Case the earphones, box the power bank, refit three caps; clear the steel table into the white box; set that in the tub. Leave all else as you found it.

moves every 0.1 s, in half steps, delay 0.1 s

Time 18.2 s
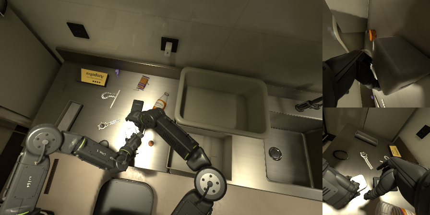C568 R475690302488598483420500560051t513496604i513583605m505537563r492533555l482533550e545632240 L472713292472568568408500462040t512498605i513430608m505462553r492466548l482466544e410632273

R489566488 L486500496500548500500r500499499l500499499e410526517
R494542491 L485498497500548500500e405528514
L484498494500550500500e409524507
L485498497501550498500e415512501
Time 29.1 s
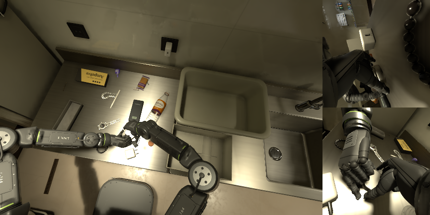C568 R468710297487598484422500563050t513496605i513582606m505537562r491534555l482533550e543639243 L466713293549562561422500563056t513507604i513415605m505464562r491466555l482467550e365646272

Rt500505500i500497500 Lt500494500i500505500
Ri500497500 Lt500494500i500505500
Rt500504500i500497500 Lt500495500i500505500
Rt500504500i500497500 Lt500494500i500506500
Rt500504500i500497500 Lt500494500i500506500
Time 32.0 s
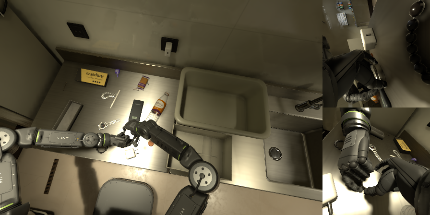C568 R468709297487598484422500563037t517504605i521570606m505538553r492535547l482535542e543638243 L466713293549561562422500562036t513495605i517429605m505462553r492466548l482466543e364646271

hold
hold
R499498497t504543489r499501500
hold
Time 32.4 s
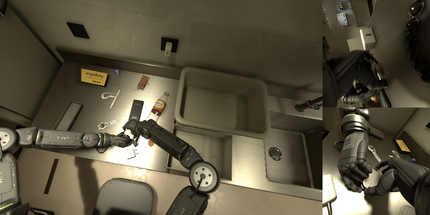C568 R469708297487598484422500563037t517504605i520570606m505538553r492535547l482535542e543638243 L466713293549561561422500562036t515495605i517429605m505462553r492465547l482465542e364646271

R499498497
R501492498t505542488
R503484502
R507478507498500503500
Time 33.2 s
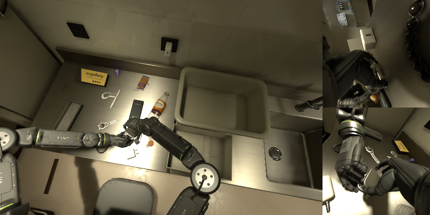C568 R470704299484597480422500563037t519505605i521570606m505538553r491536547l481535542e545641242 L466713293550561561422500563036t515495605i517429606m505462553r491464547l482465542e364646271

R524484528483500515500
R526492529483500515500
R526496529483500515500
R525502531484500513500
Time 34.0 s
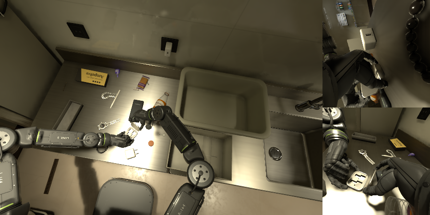C568 R477702308471588464422500563037t520505605i521570606m505538553r491536547l481535542e542651245 L466713293549562561422500563036t516495605i517429606m505462553r491464547l482465542e364646271

hold
hold
R500498500
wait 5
Lt506459489
hold
hold
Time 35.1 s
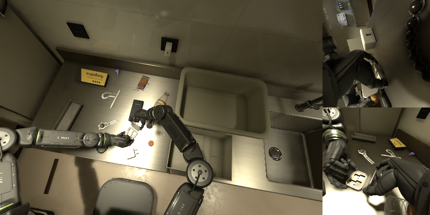C568 R477702308470588464422500563037t520505605i521570606m505538553r491536547l481535542e542651245 L466713293549561562422500563036t516495605i517429606m505462553r491464547l482465542e364646272

Rt503542489i497461487
hold
R499498497i500462488 L499498497500500500500
R497500498t497535485i503482492 L501500496
Ri502491497 Lt499457490i501536489
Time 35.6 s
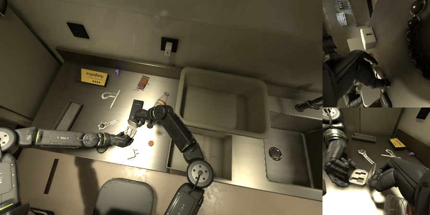C568 R478702308470588464422500563000t522531601i516536595m505538553r491536547l481535542e542651245 L466712293549561562422500562038t522498604i516431606m505462553r491464547l482465542e364645271

R496502499i502490496
Rt496524487i503487492
Rt494518490 Lt497470486i501523487
Rt494514493 Lt496479490i501516491
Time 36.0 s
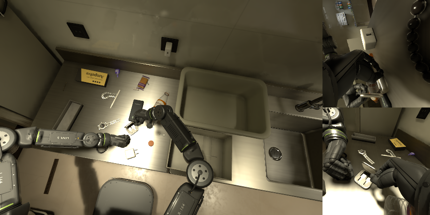C568 R477702308470588464422500563000t523544597i516536598m505538553r491536547l481535542e542651245 L466713293549562562422500562000t521466600i518459599m505462553r491464547l482465542e364645271

Rt495511493i502488492 Lt496481490
Rt496510494i502488493 Lt497483491i502515492
Rt495500500i499500501m500500502r500500501l500500501 L501502498t495496498i500503499m500500502r500500501l500500501
R500498500t492474507i495525508m500499506r500499503l501499503 L499504497t493522506i497478507m500500504r500501503l501502504
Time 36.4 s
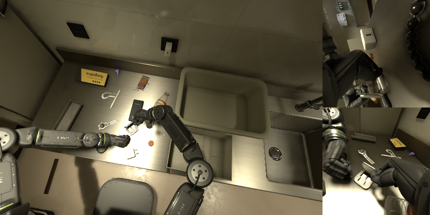C568 R477702308470588464422500563000t524544597i516536599m505538553r491536547l481535542e542651245 L466713293549561561422500563000t522462599i515460600m505462553r491464547l481465542e364646271

Rt494458507i494542507m500499505r501497506l501498505 Lt493540505i496460506m500502507r501503506l501502506
Rt494457505i494541504m500499507r501498507 Lt494539503i497461503m500501507r500502507
Rt496472500i498524499r500499505 Lt497525500i500476499l500501503
R499498497i501508499l500500501 Lt498509499i501493498m500499503
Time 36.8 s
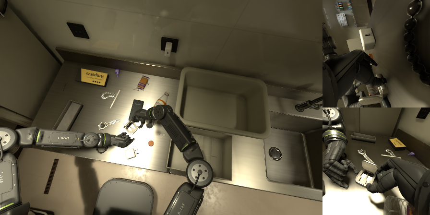C568 R477702308470588464422500563039t517505604i510576607m506536560r492534554l482533547e542651245 L466713292549561561422500563044t514499605i511421607m505464560r492467554l482467548e364646272

Rt497497500r500500501l500500501 Ll500500501
Rr500500501l500500501
Ri501499500l500500501 Li500501500l501500501
Rl500500501 Lt500499500i500501500
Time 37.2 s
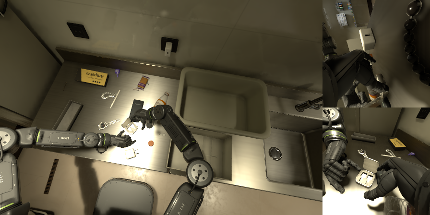C568 R477702308470588464422500563047t514498604i511580606m505536562r492534555l482533548e542651245 L466713292549561561422500563050t513503604i512418605m505463562r491466555l482467549e364646272

Rt499500500l500500501
Rt499500500
R501498498t499501500i501500499 Li501501500
R501494498 L498494496
R505476503l501500501 L489472483
R509452508 L477448470498498499500
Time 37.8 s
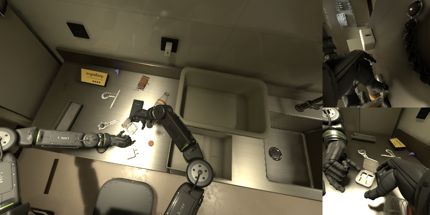C568 R478702308470588464422500563046t513499604i512579605m505536562r492534556l482533549e542651245 L466713292549561561422500563048t513502604i513420605m505463562r491466555l482467550e364646271

R513422513 L467426459488486499500
R513398513e489456505 L462416456478472500500
R506386506e491446499 L462416460464454500500
R496386495e492442497 L461422469454442501500
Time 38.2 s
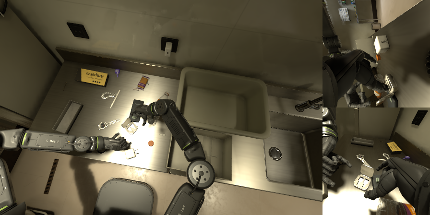C568 R480687311470588464422500563046t513499604i513580605m505536562r492534556l482533550e541644245 L460700286542567561415506552048t513502604i513420605m505463562r491466555l482467550e360631266

R488406485 L457428478447434501500
R484428480 L453430488447430501500
R488458482 L447432496447428501500
L444434501445428500500
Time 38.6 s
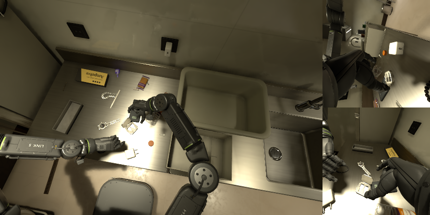C568 R478674308470588464422500563046t513499604i513580605m505536562r492534556l482533550e542638244 L452689283521584550402516514048t513502604i513420605m505463562r491466555l482467550e359614258

L441438509447428501500e515392419
R499496497 L441442516447428501500e504418426
L440446522447428501500e488448439
L437448526447430501500e469484456
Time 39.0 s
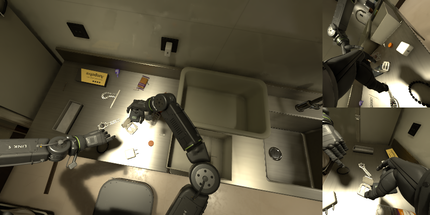C568 R478674308470588464422500563046t513499604i513580605m505536562r492534556l482533550e542637244 L442680285505596528406514470048t513502604i513420605m505463562r491466555l482467550e358601246

L440454525448434499500e455514477
L445462521452442500500e448536495
L461474515465460498500e462534503
Le478522504
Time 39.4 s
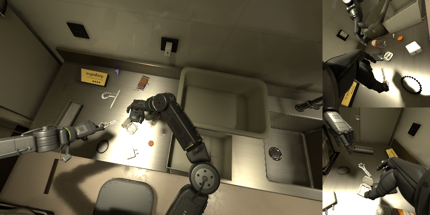C568 R477674308470588464422500563046t513499604i513580605m505536562r492534556l482533550e542637244 L433674288500600503421502439048t513502604i513420605m505463562r491466555l482467550e351604243

hold
hold
L499498497
hold
hold
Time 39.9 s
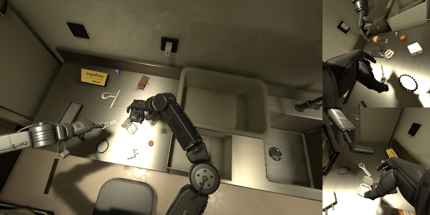C568 R477674308470588464422500563046t513499604i513580605m505536562r492534556l482533550e542637244 L432674288500600500424500436048t513502604i513420605m505463562r491466555l482467550e350605243

R499494497 L499494497
R499484497e498488503 L501484498e502486504
R499470497e498472503 L501470498e502470504
R499454497e498456503 L499454497e504454505
R499442497e496446502 L499442497e502446504
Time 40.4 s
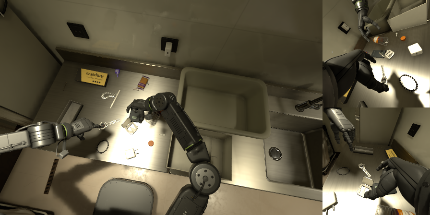C568 R477671308470588464422500563046t513499604i513580605m505536562r492534556l482533550e542635244 L432671288500600500423500436048t513502604i513420605m505463562r491466555l482467550e349603243

R501430498e496440502 L499430497e500442500
R501428498e496440502 L499428497e500442500
R499434497e496440502 L501434498e502442501
R499438497e496444502 L501438498e502444504
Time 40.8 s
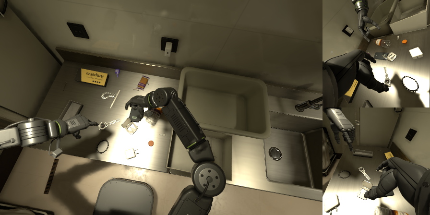C568 R477661308470588464422500563046t513499604i513580605m505536562r492534556l482533550e542626244 L432661288500600500423500436048t513502604i513420605m505463562r491466555l482467550e349594242

R499440497e496444502 L501442498e502444504
R501440498e496444502 L499442497e502444504
R499442497e496444502 L499442497e502444504
R499442497e496444502 L499442497e502444504
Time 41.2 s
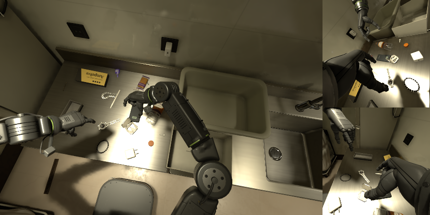C568 R477652308470588464422500563046t513499604i513580605m505536562r492534556l482533550e541616244 L432652288500600500423500436048t513502604i513420605m505463562r491466555l482467550e349585242

R499442497e498444503 L499442497e502444504
R501440496e498444503 L501440498e502442504
R502442497e498444503 L501440498e502442504
R502440497e496444502 L501440498e502442504
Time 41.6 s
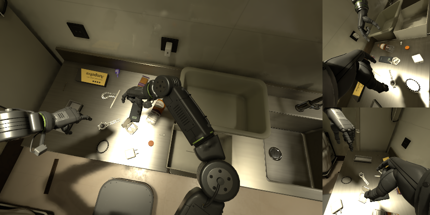C568 R477641308470588464422500563046t513499604i513580605m505536562r492534556l482533550e542605244 L432641288500600500423500436048t513502604i513420605m505463562r491466555l482467550e349573242

R501442498e496444502 L499444497e502444504
R499444497e496446502 L499446497e502444504
R499450497e498448503 L499452497e504444505
R499462497e498456503 L499460497e506450506
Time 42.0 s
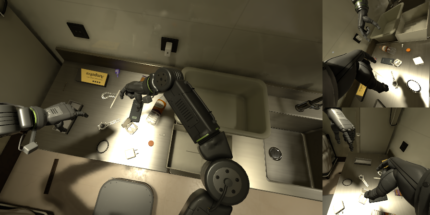C568 R478633308470588464422500563046t513499604i513580605m505536562r492534556l482533550e542598244 L432633289500600500423500436048t513502604i513420605m505463562r491466555l482467550e349566242

R499476497 Le506466506
hold
hold
hold
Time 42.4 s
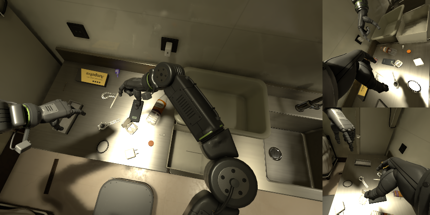C568 R477629308470588464422500563046t513499604i513580605m505536562r492534556l482533550e542592244 L432629288500600500423500436048t513502604i513420605m505463562r491466555l482467550e350560243

R518518488503510492500t500503500i500498500
R538544479507522483500t500509500i500492500
R563578470510538471500t500514500i500487500
R579602461515548462500t500513500i500487500e559472436
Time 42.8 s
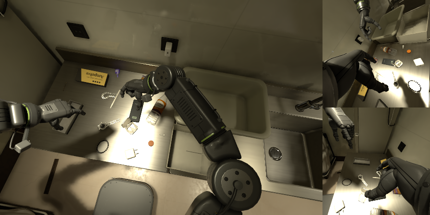C568 R479631307472590466425502566042t513502604i513577605m505536562r492534556l482533550e544592242 L431628289500600500423500436048t513502604i513420605m505463562r491466555l482467550e349559243

R588622458517556456500t500511500i500488500
R588632455518558452500t500503500i500495500e535470451
R584638457518558452500t501514498i502485497m500500498r500500498l500500498e528504468
R577642460518558452500t500499500i500498500m500500501r500500499l500499500e528550483
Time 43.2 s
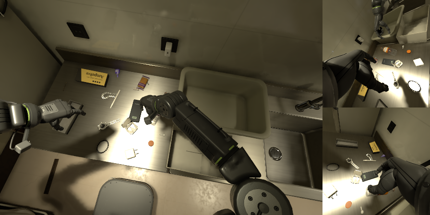C568 R495653301489598481453511588021t513516604i513562605m506536562r492534556l482533550e554587230 L432628288500600500423500436048t513502604i513420605m505463562r491466555l482467550e349560243

R568646466520558451500t500503500i500496500m500500501e518578502
R564650473522560452500t499497501i499505501r500500501l500500501 L501498498
R555652479523560451500
R544652484524558453500
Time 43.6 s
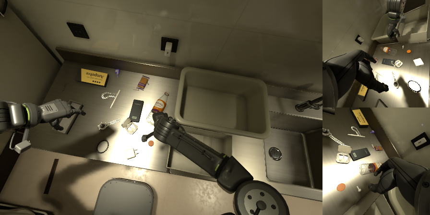C568 R506674296508599489482512598015t513519604i513558605m506536562r492534555l482532550e557596230 L432628288500600500423500436048t513502604i513420605m505463562r491466555l482467550e350560243

R532636488518548462500e453592553
R522610493514534471500e455580542
R512570496e467550528
R507536497
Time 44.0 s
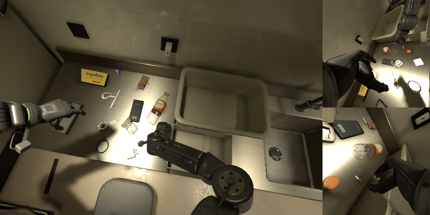C568 R513698294528596494513502599017t512518604i513560605m506536563r492534555l482533550e550613239 L432628289500600500423500436048t513502604i513420605m505463562r491466555l482467550e350559243

hold
hold
hold
hold
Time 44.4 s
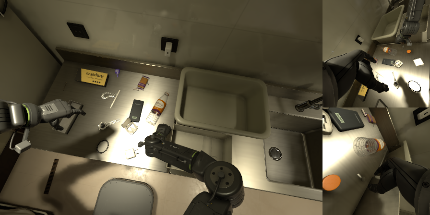C568 R514701294530595495515501599017t512518604i513560605m506536563r492534555l482533550e549614239 L432628288500600500423500436048t513502604i513420605m505463562r491466555l482467550e350559243

R497524505500502500500
R496550509
R502566508503502499500
R508566503e488558497
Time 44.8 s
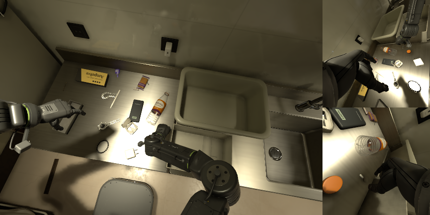C568 R514706295530595495516501599017t512518604i513560605m506536563r492534555l482533550e547616240 L432628288500600500423500436048t513502604i513420605m505463562r491466555l482467550e350559243

R510546499e496546492
hold
R502508497500500500500
hold
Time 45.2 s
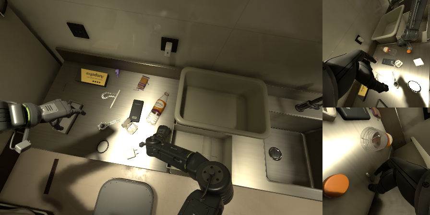C568 R515713296531595495516500599017t512518604i513560605m506536563r492534555l482533550e546623240 L432628288500600500423500436048t513502604i513420605m505463562r491466555l482467550e350559243

hold
Rt501499500
Rt501503500i500499500
Rt501505500i500497500
hold
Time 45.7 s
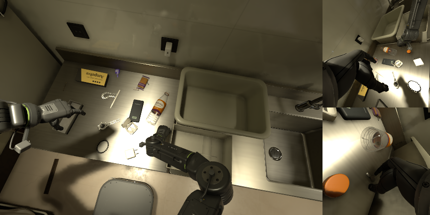C568 R515713296531595495516500599015t512520604i513559605m506536563r492534555l482533550e546624240 L432628288500600500423500436048t513502604i513420605m505463562r491466555l482467550e350559243

Rt501505500i500497500
Rt501505500i500496500
hold
Rt501505500i500496500
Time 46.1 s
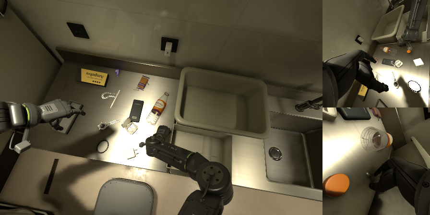C568 R515713296531595495516500599009t512524605i513556605m506536563r492534555l482533550e546624240 L432628288500600500423500436048t513502604i513420605m505463562r491466555l482467550e350559243

Rt501505500i500496500
Rt501505500i500496500
Rt501506500i500496501
Rt501506499i500497500
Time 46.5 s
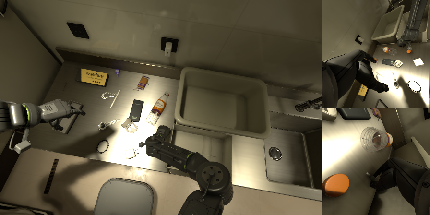C568 R515713296531595495516500599005t512527605i513552606m506536563r492534555l482533550e546624240 L432628288500600500423500436048t513502604i513420605m505463562r491466555l482467550e350559243

Rt501505498i500497498
Rt501509497i501492497m500500498r500500498l500500498
Rt502513496i502488496m500500497
Rt502512496r500500497l501500498
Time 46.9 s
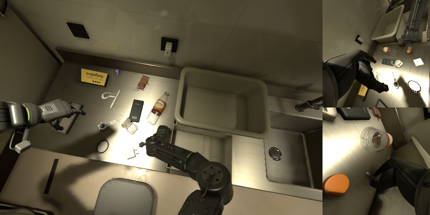C568 R515713296531595495516500599003t512528604i513552605m506537562r492534555l482533549e546624240 L432628288500600500423500436048t513502604i513420605m505463562r491466555l482467550e350559243

Rt502512496m500500497l501500498
Rm500500497r500500498
Rr500500498l500500498
Rm500500497r500500498l500500498
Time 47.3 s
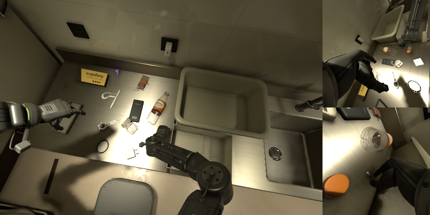C568 R515713296531595495516500599002t512529604i513552605m506537557r492533551l482533546e546624240 L432628288500600500423500436048t513502604i513420605m505463562r491466555l482467550e350559243

hold
Ri502488496m500500497r500500498l500500498
R501498498
R501480496
R499458490m500501498r500501498l500501499
R494434465
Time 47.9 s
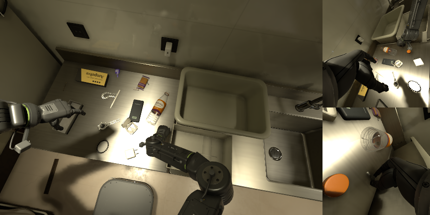C568 R515712296531595495516500599000t513534603i514546604m506537554r492533549l482533544e547622239 L432628289500600500423500436048t513502604i513420605m505463562r491466555l482467550e350559243

R489418440
R488414425r500501499l500501499e539454471
R488426432t499498502i499502502m499499510r500500508l500499507e531460475
R492454454
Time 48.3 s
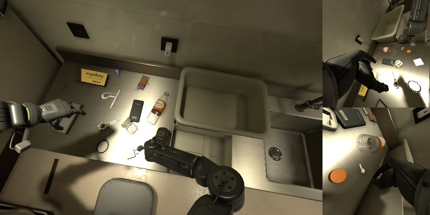C568 R514701289531595496516499599000t513536602i514544603m506538553r492534548l482534543e552617236 L432628288500600500423500436048t513502604i513420605m505463562r491466555l482467550e350559243

Rt500500502i500500502
Rt500503501i500497501
Rt500503500i500495500
Rt501505498i501494498l501500500
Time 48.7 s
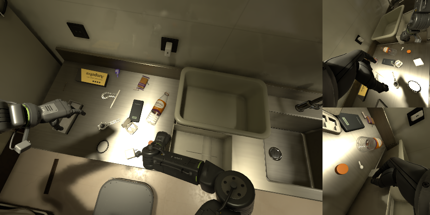C568 R513696283531595495516500599000t512535605i514546606m505537562r492534556l482533550e554614234 L432628289500600500423500436048t513502604i513420605m505463562r491466555l482467550e350559243

Rt501509497i502490497m500500498r500500498l501500498
Rm500500497
Rt500506499i500497499r500500497l500500498
hold
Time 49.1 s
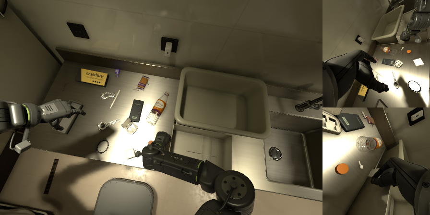C568 R513696283531595495516500599000t512534605i514542605m505537560r492534554l483533548e554614234 L432628288500600500423500436048t513502604i513420605m505463562r491466555l482467550e350559243

Rt500504498i500498499r500500499
Rt501504498i501498499m500500501r500500501
Ri501499499l500500501
Rt500503499
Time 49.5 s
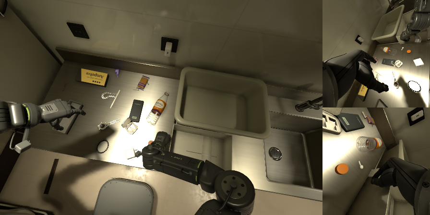C568 R513696283531595495516500599000t512533605i515542605m505537560r492534553l482533548e554614234 L432628289500600500423500436048t513502604i513420605m505463562r491466555l482467550e350559243

Rt500504499m500500501r500500501
hold
hold
Rt501504499
Ri500501500l500500501
Rr500500501
Rt500503499m500500501
hold
hold
Rt500504499i500500499
hold
hold
hold
Rt500503499i500501500
hold
hold
Rt500504499
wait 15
Rm500500499
Rt500505498i500499499r500500499l500500499
hold
Rt500504499
Rt501504499
Rt501504499i500500499
Rt501503499i500501500
hold
hold
hold
Rt500504499
hold
hold
hold
hold
hold
hold
hold
hold
hold
R496496509500512500500t500502499i500503500
R492496523500526500500t500494500i499510502m500500501r500500501l500500501
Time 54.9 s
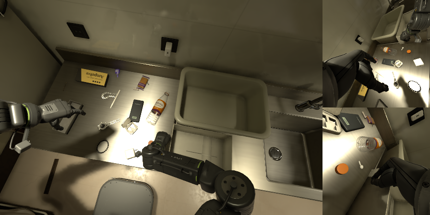C568 R513696283531595495516500599000t512533605i515542605m505537561r492534554l482533549e554614234 L432628288500600500423500436048t513502604i513420605m505463562r491466555l482467550e350559243

R487510544500544500500t500485499i498518501e445504554
R483526558500558500500t500484499i498520500e419510571
R482534560500560500500t501488500i499514499e408512573
R482532553500554500500i499507499e413512562
